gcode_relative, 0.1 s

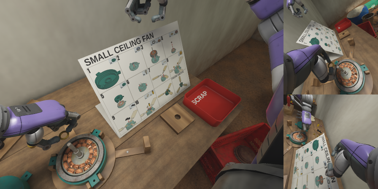R 462 -332 322, 0 0 -100, 61 79 0, 16, tips 17 25 106, 17 69 108, 6 44 74, -10 40 66. L 392 3 159, 2 0 -100, -19 98 0, 9, tips 18 -30 106, 18 -64 108, 6 -44 64, -10 -42 58. Base. Head -40 49. Camera 152 -50 488, 50 -42 -76, -65 -76 0

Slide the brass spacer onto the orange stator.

T1 G91 G1 X0.0 Y0.0 Z0.0 A0.0 B0.0 C0.0 S16.1
T2 G91 G1 X-2.7 Y0.4 Z-6.4 A0.4 B0.2 C-0.5 S0.0
